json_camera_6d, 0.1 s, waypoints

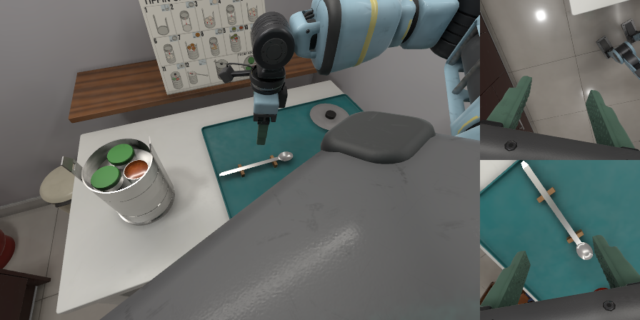R 52 -81 531, -1 59 81, 4 -81 59, 72. L -430 211 156, 0 59 81, 99 12 -9, 62. Base. Head -39 54. Camera 568, 0 -59 -81
{"right": {"position": [0.052, -0.081, 0.531], "rotation": [-0.999, -0.042, 0.019, 0.045, -0.808, 0.587], "gripper": 0.072}, "left": {"position": [-0.430, 0.211, 0.156], "rotation": [0.151, -0.798, 0.583, 0.989, 0.120, -0.092], "gripper": 0.062}, "base": [0.000, 0.000, 0.000], "head": [-0.680, 0.943]}

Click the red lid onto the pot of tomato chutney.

{"right": {"position": [0.132, -0.079, 0.567], "rotation": [-0.963, 0.214, -0.162, -0.269, -0.778, 0.568], "gripper": 0.072}, "left": {"position": [-0.430, 0.211, 0.156], "rotation": [0.151, -0.798, 0.584, 0.989, 0.121, -0.091], "gripper": 0.062}, "base": [0.000, 0.000, 0.000], "head": [-0.668, 0.942]}
